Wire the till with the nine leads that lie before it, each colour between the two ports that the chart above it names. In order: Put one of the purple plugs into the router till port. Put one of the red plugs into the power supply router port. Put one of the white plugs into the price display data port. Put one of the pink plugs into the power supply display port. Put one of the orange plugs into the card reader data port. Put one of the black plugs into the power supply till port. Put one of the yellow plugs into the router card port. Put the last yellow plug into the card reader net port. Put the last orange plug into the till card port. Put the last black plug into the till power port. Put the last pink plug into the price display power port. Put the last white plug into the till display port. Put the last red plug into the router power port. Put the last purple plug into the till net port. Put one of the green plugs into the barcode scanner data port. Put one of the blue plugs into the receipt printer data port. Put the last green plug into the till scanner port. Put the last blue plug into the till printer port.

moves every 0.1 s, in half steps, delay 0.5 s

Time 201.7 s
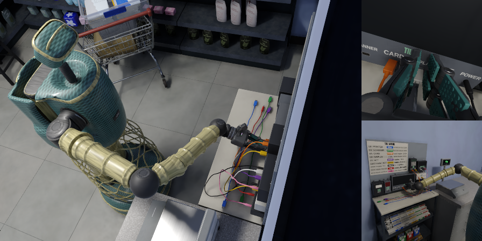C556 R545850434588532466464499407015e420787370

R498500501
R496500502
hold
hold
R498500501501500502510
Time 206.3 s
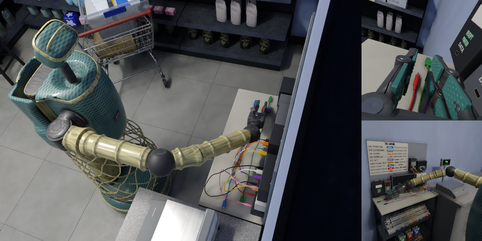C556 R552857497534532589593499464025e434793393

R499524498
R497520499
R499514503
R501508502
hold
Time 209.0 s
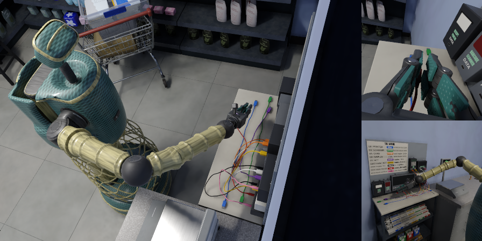C556 R528841481555545570579499439010e411758370

R426468428493524510500
R428468427495524509500
R430470424494524507500e412424500
R430470422496524506500
R430470424498526505500
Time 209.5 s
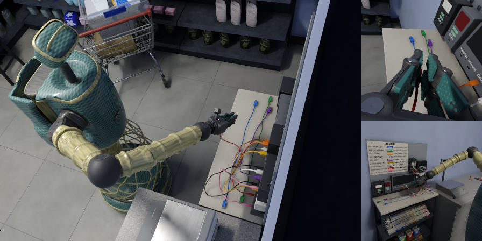C556 R505830460564556552563500423010e390734363

R433472421497528503500
R436474417498528501500
R439478414500528500500
R440480411501530497500
R447482408501532493500e409518455
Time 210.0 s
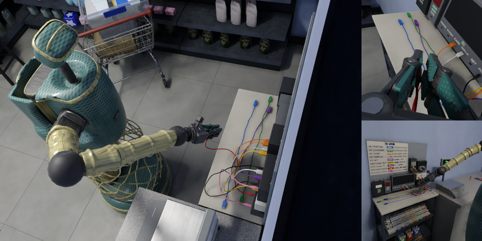C556 R487822441571561537546500411010e364719358

R457486405500534491500e418534450
R472494405501536487500e437556443
R489504408500536485500e463570442
R517514416499536483500e501574449
R541524420497534479500e535570460
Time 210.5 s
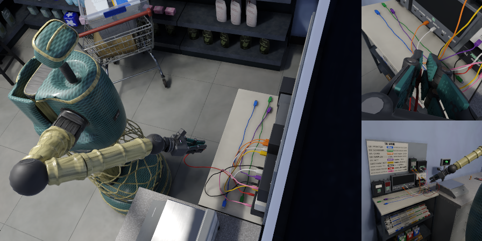C556 R469816417579559517521500402010e338718348

R563534432495532480500e567562474
R579540442494528483500e594554488
R590544452494524483500e606544502
R594542460495518485500
R590536466495514489500
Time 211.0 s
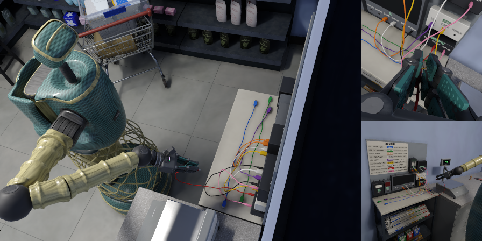C556 R467816393587548490489500401010e332735334

R581530470497510493500
R564520475
R545512482
R523504492
hold
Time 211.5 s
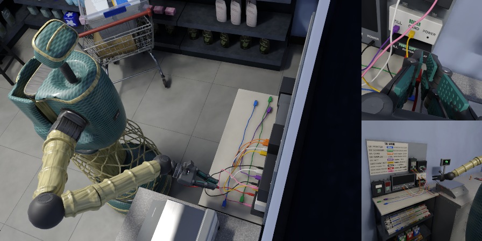C556 R489827379589534469467500406010e357747335

R503500501
hold
hold
hold
R526492490
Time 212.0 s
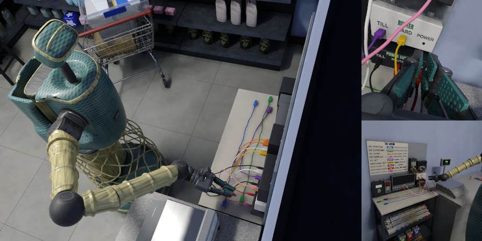C556 R501831374589532466464500407010e364750336

R553488480
R563490478e533494520
R557494481
R543496483
R532498488
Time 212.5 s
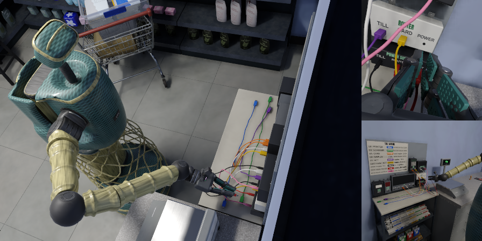C556 R502831374589531466464500407010e366750337

R523498492
R515498495
R512498497
R510500498
R508500499
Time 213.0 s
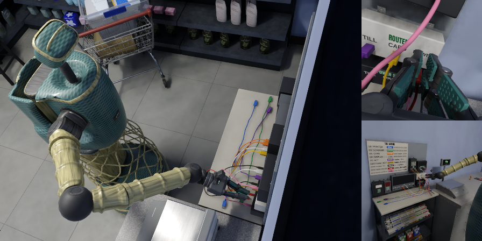C556 R517829368589532466464499407010e373750341

hold
hold
R510500498
R515500495
R519500494
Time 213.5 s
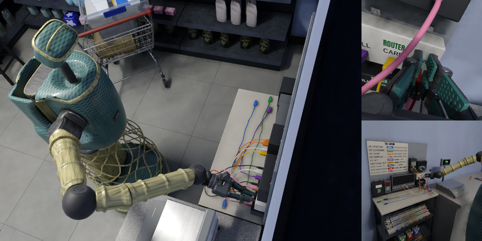C556 R520829367588532466464500407010e375750341

R521500493
R517500494
hold
hold
R504500500
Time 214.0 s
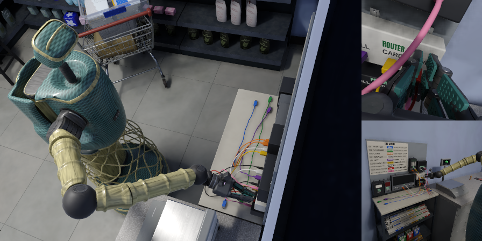C556 R521829366588533466464500407010e376750342

R498500501
R497500503
R497498503
hold
hold
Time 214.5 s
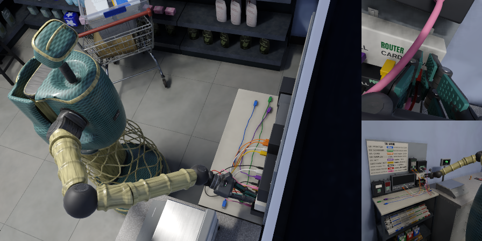C556 R522829366588533466464500407010e376750342

R497498503500500500510
hold
hold
R501500502
hold
hold
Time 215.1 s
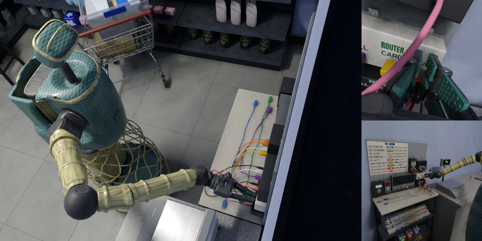C556 R522829366589532466464500407012e376751342

hold
R471494513501498502506
R441488529502496505500e458472490
R421482543504490514500e443452495
R415484554508482523500e435436503
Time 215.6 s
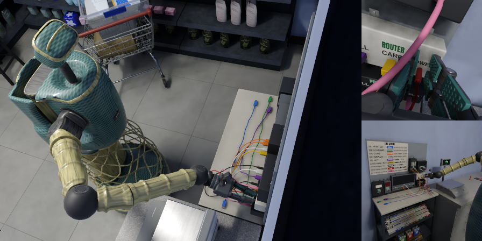C556 R521829366588532466464500407020e376751342

R418486566508480527500e439428515
R422488571506480528500e450422529
R428490579506480528500e463416543
R435488584505480526500e476412555
R443492592504480524500e489412567
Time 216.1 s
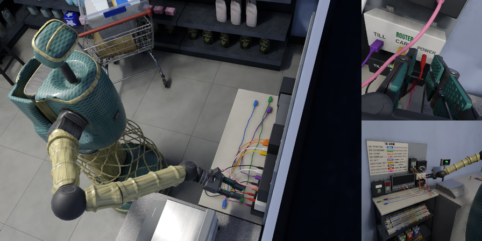C556 R503826377587543476474500404026e364742340

R449494596502480523500
R459498598501480522500
R468498603501478517500
R475502604500478515500
R482504605500480513500
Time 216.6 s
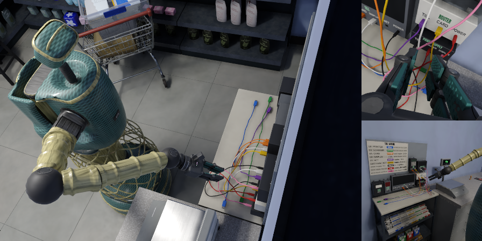C556 R487824397579561492491500400026e355721351

R490506608500480509500
R499506608499480507500e544474568
R507510602500480504500e549488555
R513512606502478499500e554508532
R520514603503478497500e560526512
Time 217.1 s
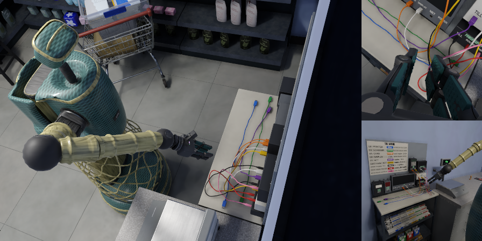C556 R478824427568573507511499401026e360704372

R529516599502480495500e567542498
R537518595504480489500e574560484
R543520595505478487500e576574474
R549522590507478486500e582590467
R556524584510480482500e584606462
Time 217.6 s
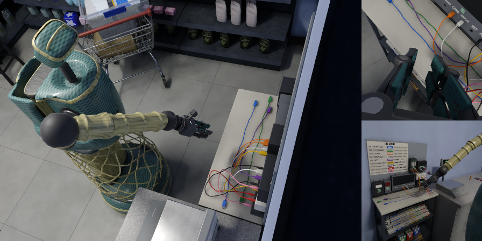C556 R481828456565574520530499405026e374703385

R564526578511480482500e582620458
R572528573512478479500e579636457
R577530564514478478500
R579532554516480477500
R581530542517482479500e554654464
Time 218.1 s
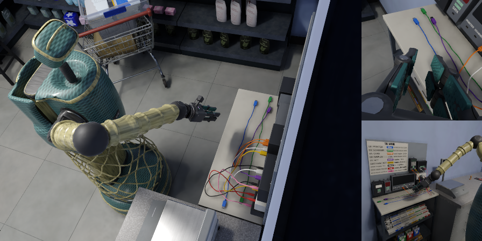C556 R494834481568564536548499412026e396723381

R581530533517482479500e544654471
R584532526517482479500
R591536516518484481500
R598538504513490485500
R599540495
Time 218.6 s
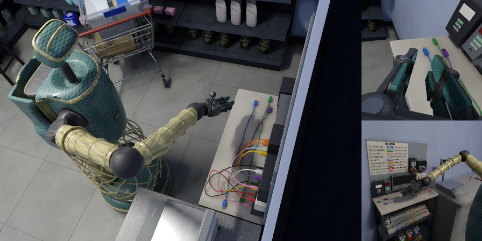C556 R513841496569548554562500422026e415758374

R594536490
R589532484
R576528479
R556522479
R539516484
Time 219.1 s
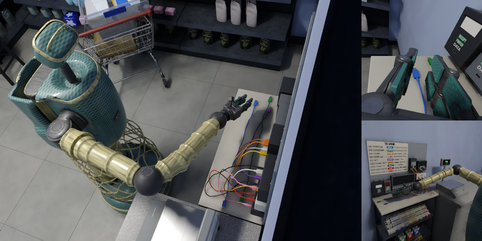C556 R538850500567532567571500430026e425793375

R527510488
R518506492
hold
hold
hold
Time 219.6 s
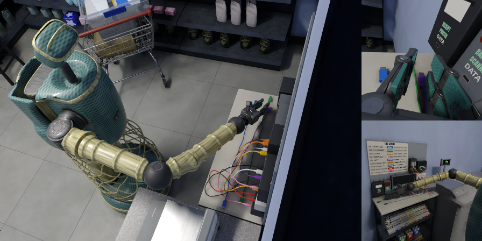C556 R556856497567532567571500430026e430801384

R500502500500498500496
R506510504500484500500
R514516507500472500500
R517520508500466500500
R515520509500468500500e518534540
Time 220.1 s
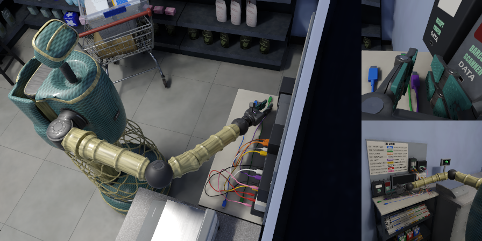C556 R558857496567532567571500429026e430802385

R506524504500480500500
R501526502
R499524498
R500520500
R500512500
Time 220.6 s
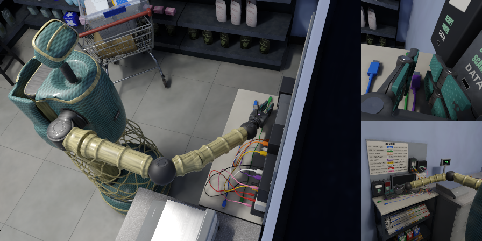C556 R562862497550532581585500448022e434808392

R500508500
R501510502
R501508502500500500478
hold
hold
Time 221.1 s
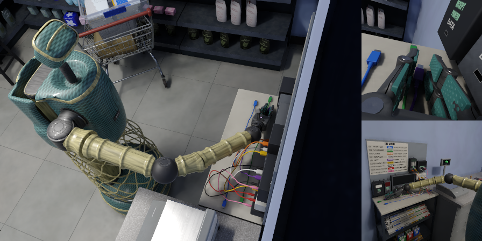C556 R562867497547531582587500450022e434813393

R502508499
hold
hold
R498486495493508503500
R493464490488516508500
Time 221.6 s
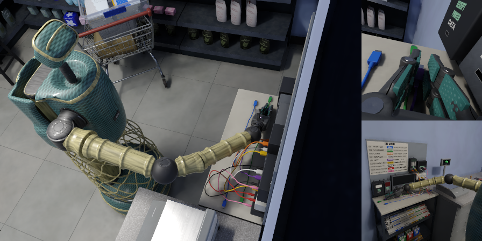C556 R561867498547531583587500451015e434813393

R482448480484522509500
R472450471482526513500
R467458462482530515500
R464468455483532516500
R460476450483534516500
R456478447485534516500
R454482446489536514500
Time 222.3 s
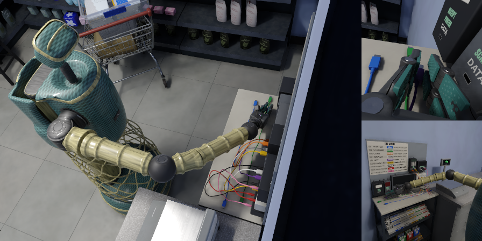C556 R559859494555540573580500440015e432790389

R454488442492536512500
R451492441493536510500
R452492438496538506500e468414545
R450494439499540503500e471434528
R450498439499538498500e475456507
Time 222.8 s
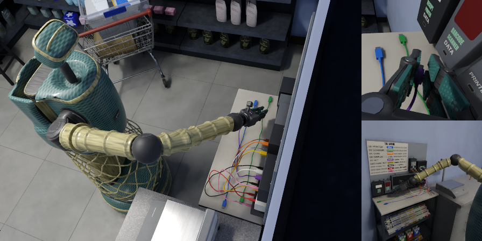C556 R548852481568556548558500418015e424751397

R454502437499538494500e480478489
R458502438500536491500e485494476
R459504439500536487500e489504472
R463504442501534482500e497512473
R467506442498534481500
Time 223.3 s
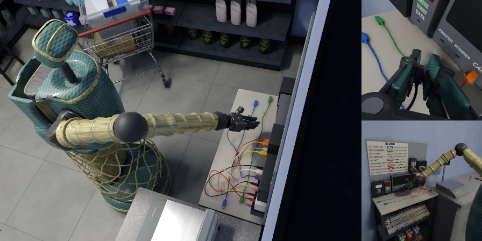C556 R534850464577561520526500403015e416732402

R472506443497532479500
R478506442495532478500
R489506441495532478500
R504506452494526483500e522528510
R519506465494518487500e520522515
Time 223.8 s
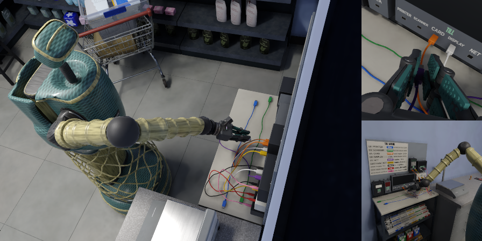C556 R523850447586550494493500400015e413733394

R516504482497510493500e514514511
R505502496
hold
hold
hold
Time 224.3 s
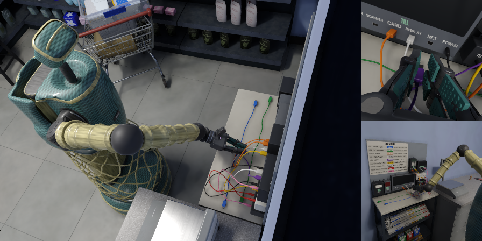C556 R521851431589533467466500406015e416740393

hold
R527496492
R552492483
R558494478
R553498480e510514502
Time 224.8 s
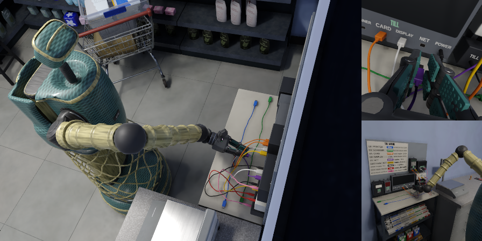C556 R522852430588532466464500407015e417740394

R542498485e509512505
R530498489e506508504
R520498491
R515498493
R512500497
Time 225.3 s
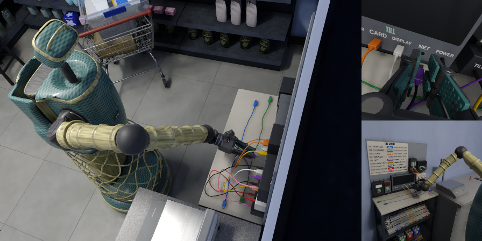C556 R532851426588532466464500407015e419743394

R510500498
R507500497
hold
hold
R514500496
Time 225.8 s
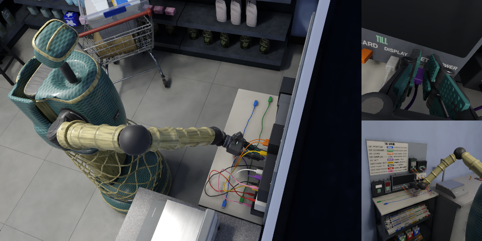C556 R539851424588532466464499407015e420745395

R519500494
R521500493
R523500492
R523500492
hold
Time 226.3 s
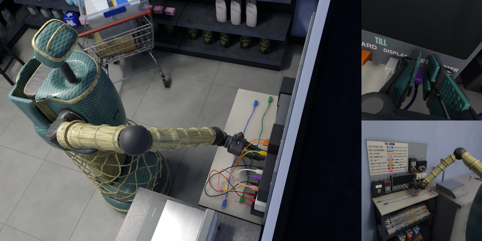C556 R540851424588532466464500407015e421746394

hold
R506500499
R498500501
R496500502
hold
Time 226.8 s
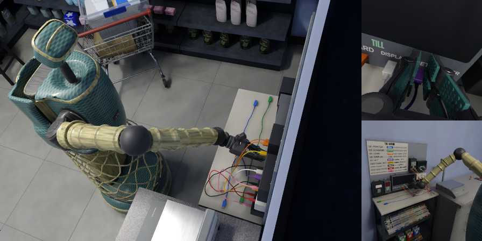C556 R542851423588534466464499407015e421746395

hold
R499498503500500500510
hold
hold
R498500501
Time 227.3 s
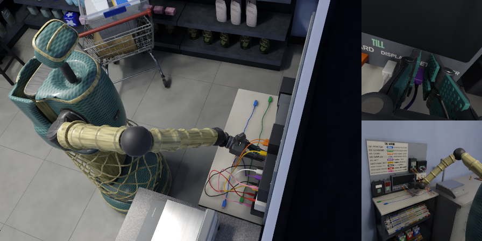C556 R542851423588532466464500407015e421746394

hold
hold
hold
R480492514e494484505
R462484528501498502500e485468505
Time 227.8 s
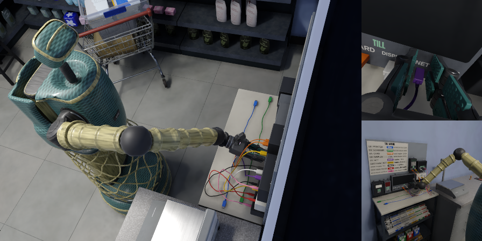C556 R541851423588532466464500407025e421746394

R461478540503488512500e474458496
R470482545507480521500e467454491
R479488547507476525500e471454498
R487490554507472525500e476456509
R496488559505472526500e481458522
R500492559503472525500e487458539
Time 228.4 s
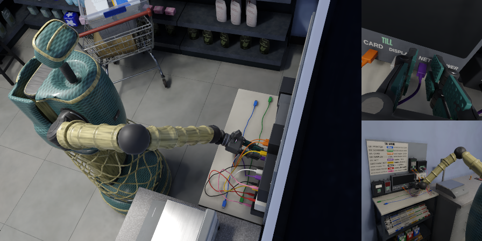C556 R535848428589535470468499405025e418741394

R508492560503472525500e495458557
R510494561502470523500e499458575
R515494566499470522500e504460595
R517496567498468521500e507468613
R522494567499468516500e510476619
